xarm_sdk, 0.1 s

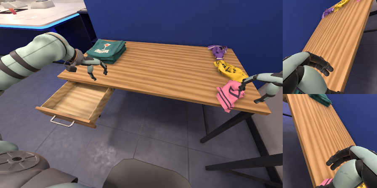R 474 -300 1043, 0 0 -100, 86 51 0, 46, tips 12 10 105, 18 68 105, 3 69 105. L 472 331 1026, 0 1 -100, -87 49 1, 46, tips 13 -10 104, 18 -68 105, 4 -69 105. Base. Head 15 42. Camera 150 15 1343, 61 19 -77, 25 -97 -4
right.set_servo_cartesian([474.0, -299.8, 1043.0, 180.0, -0.3, 120.3])
right.set_gripper_position(481)
right.move_thumb(12.4, 10.2, 104.7)
right.move_index(18.0, 68.3, 105.2)
right.move_middle(3.5, 68.6, 105.2)
left.set_servo_cartesian([472.0, 330.6, 1026.0, 179.7, 0.2, -119.6])
left.set_gripper_position(480)
left.move_thumb(13.0, -10.4, 104.3)
left.move_index(17.8, -68.4, 105.2)
left.move_middle(3.7, -68.6, 105.4)
base.move(0.0, 0.0, 0.0)
head.move(14.9, 42.1)

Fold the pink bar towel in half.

right.set_servo_cartesian([473.1, -297.1, 1044.2, 180.1, -0.1, 120.3])
right.set_gripper_position(482)
right.move_thumb(12.6, 10.4, 104.7)
right.move_index(17.9, 68.5, 105.2)
right.move_middle(3.5, 68.8, 105.2)
left.set_servo_cartesian([471.2, 333.2, 1025.6, 179.8, 0.1, -119.6])
left.set_gripper_position(482)
left.move_thumb(12.6, -10.5, 104.3)
left.move_index(17.8, -67.7, 105.2)
base.move(1.2, -6.5, 0.0)
head.move(14.8, 42.0)
